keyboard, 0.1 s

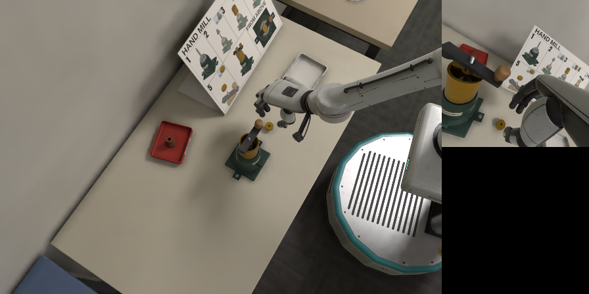R 123 1232 565, -8 100 1, -74 -7 67, 42, tips 21 35 176, 34 98 178, 9 98 178, -14 57 93, -30 56 85. Camera 2119, -3 94 35, 100 3 0

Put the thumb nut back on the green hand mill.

> f7
